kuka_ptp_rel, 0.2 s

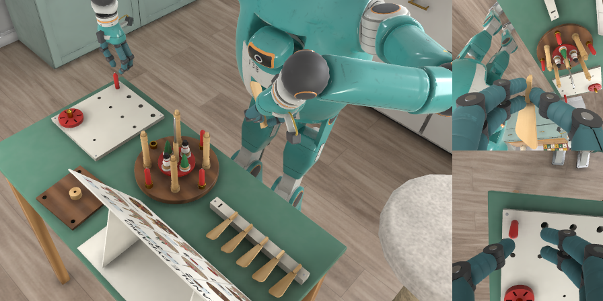R joints 49 108 -54 122 101 -65 -64, 325 -416 97, -1 7 -100, -5 100 7, 28, tips 0 -23 146, 12 22 147, -12 22 146. L joints 104 70 -68 87 -45 98 13, 432 174 337, -29 -41 -86, 81 -59 0, 1, tips 0 10 145, 12 -8 146, -12 -8 147. Torso joints 471. Base. Camera 1012 501 976, -54 -39 -75, -62 78 4

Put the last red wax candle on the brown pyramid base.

R: PTP_REL {A1 -2.31, A2 -0.72, A3 -1.67, A4 -2.52, A5 -1.30, A6 3.37, A7 -2.61}
R: GRIP(28.0)
L: PTP_REL {A1 -0.02, A2 0.05, A3 0.01, A4 0.02, A5 0.01, A6 0.00, A7 -0.04}
L: GRIP(0.0)
